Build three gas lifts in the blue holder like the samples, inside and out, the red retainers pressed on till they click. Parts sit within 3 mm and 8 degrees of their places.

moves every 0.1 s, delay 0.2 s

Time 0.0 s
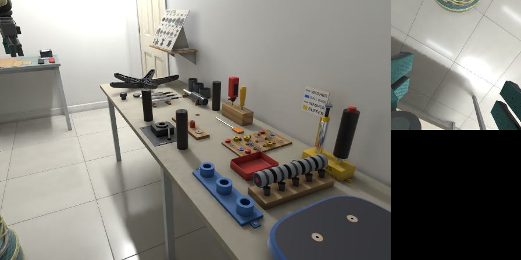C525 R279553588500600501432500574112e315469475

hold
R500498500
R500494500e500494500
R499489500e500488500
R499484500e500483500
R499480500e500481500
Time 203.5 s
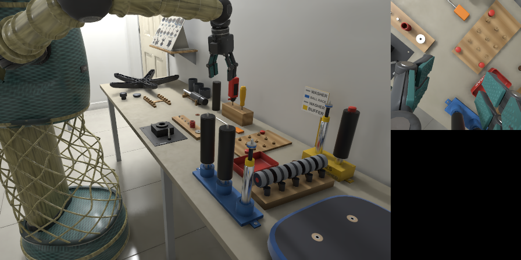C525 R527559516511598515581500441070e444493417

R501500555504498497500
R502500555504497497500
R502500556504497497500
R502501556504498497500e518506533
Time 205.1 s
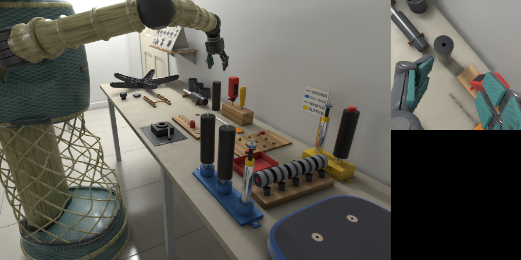C525 R530572614520590539589501454070e471505484

R502529531501500499500
R501525517501500498500
R501514506
hold
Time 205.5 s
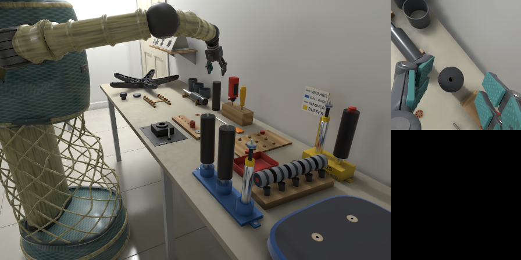C525 R531584631520589542589501455070e472514498

hold
hold
hold
hold
R501501499
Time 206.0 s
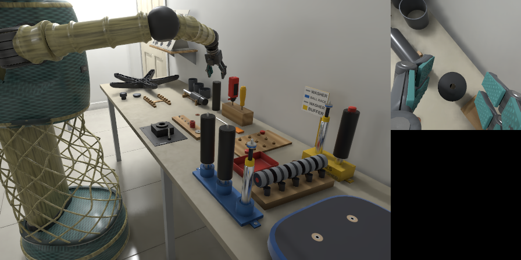C525 R531586632521588542589500455070e472514498

hold
hold
hold
R499512499
R499524499
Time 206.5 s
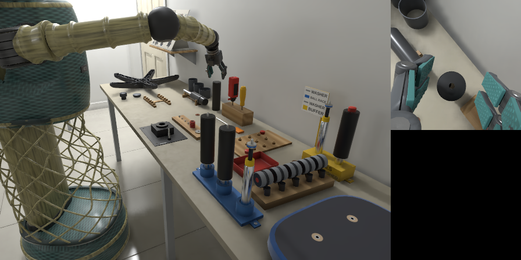C525 R531587632521588542589500455070e472515498

R499530499
R499529499
R499523500
R500514500
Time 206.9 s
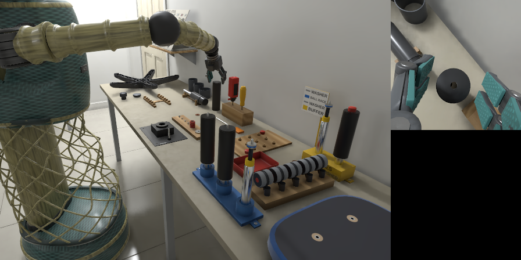C525 R531597631521588542589500455070e473521499

R500507500
hold
hold
R499499500500500500460
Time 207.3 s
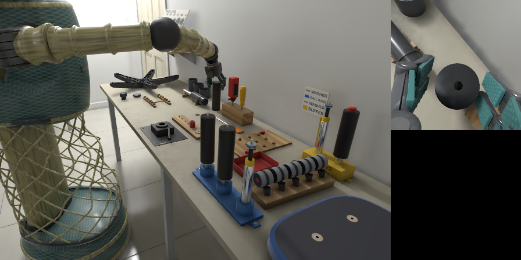C525 R531603631521588542589500455070e473523499

R499499500500500500460
R500500500500500500460
R500500500500500500460
R500500501500500500490
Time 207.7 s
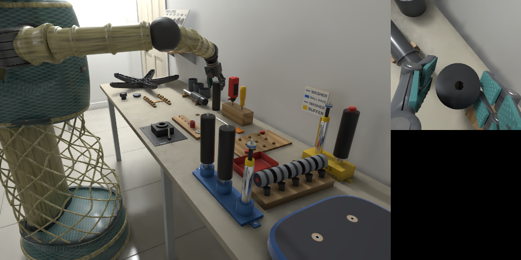C525 R531602631521588542589500455048e473523499

R500500501500500500490
R500500500500500500490
hold
hold
hold
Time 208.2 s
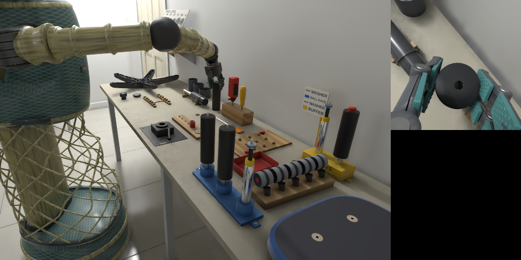C525 R531602631521588542589500455048e473523499

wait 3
R499500501
hold
hold
R500500501
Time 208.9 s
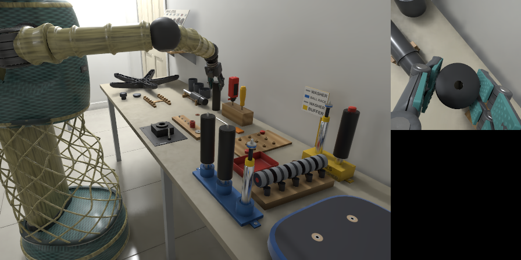C525 R531602631521588542589500455048e473523499

hold
R500498501
R499487499
R498474495
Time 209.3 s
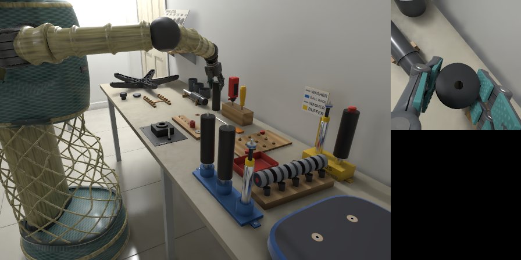C525 R531602631521588542589500455048e473523499

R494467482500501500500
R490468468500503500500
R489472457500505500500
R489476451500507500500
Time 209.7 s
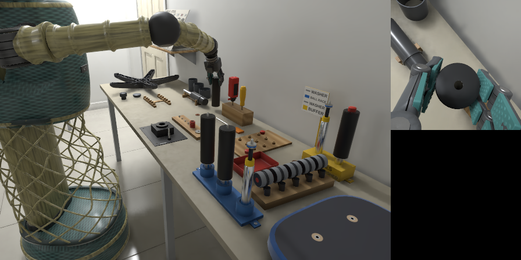C525 R529592626522588542589500454048e472514490

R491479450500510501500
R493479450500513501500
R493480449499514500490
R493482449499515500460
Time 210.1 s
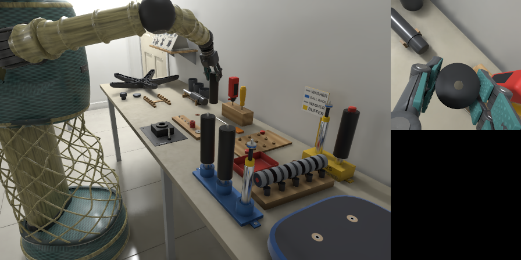C525 R525582605527588539582500442046e468501470

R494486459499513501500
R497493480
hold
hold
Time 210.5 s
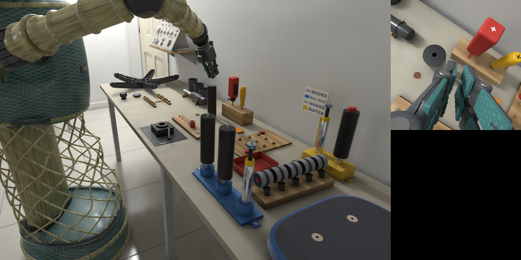C525 R522575587534588533569500428000e463492458

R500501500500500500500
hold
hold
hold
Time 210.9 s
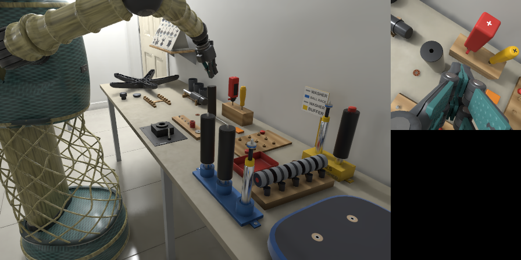C525 R522575586534588533569500428000e463492458

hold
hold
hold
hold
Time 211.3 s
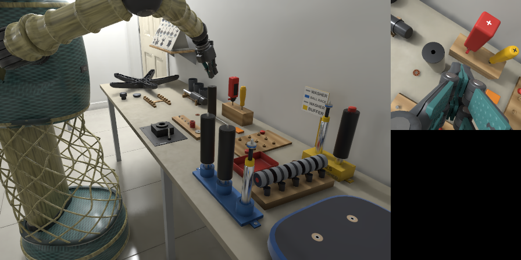C525 R522575586534588533569500428000e463492458

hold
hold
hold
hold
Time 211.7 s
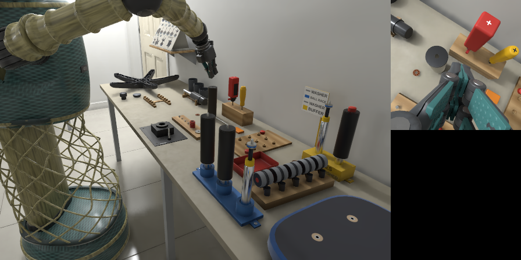C525 R522575586534588533569500428000e463492458

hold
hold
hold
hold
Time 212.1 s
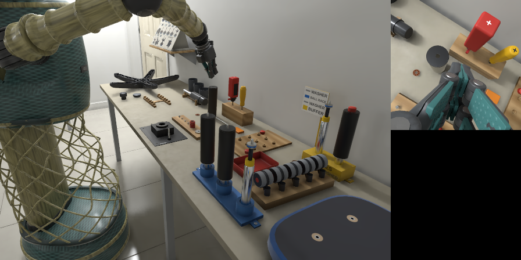C525 R522575586534588533569500428000e463492458

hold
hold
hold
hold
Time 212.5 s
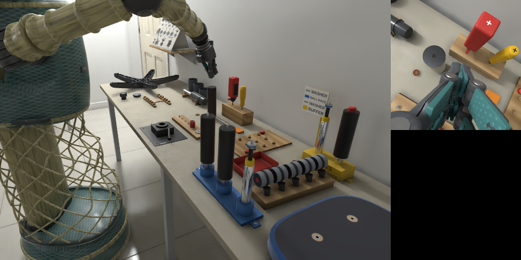C525 R522575586534588533569500428000e463492458

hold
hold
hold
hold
